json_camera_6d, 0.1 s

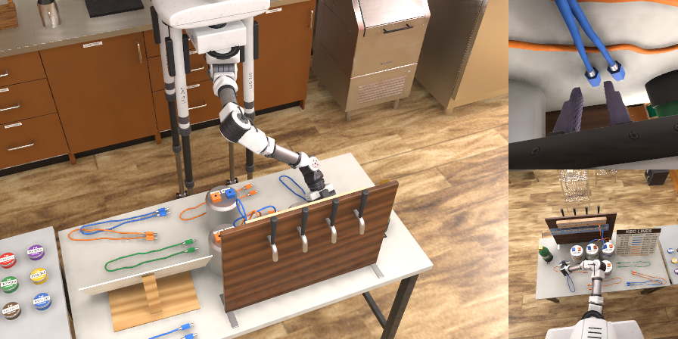R 296 187 2179, 37 92 13, 83 -39 40, 29. Base. Camera 2450, 1 -71 -71
{"arm": {"position": [0.296, 0.187, 2.179], "rotation": [-0.419, 0.036, 0.907, 0.831, -0.389, 0.399], "gripper": 0.029}, "base": [0.000, 0.000, 0.000]}

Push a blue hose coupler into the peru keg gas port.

{"arm": {"position": [0.298, 0.203, 2.190], "rotation": [-0.420, 0.038, 0.907, 0.829, -0.391, 0.400], "gripper": 0.029}, "base": [0.000, 0.000, 0.000]}
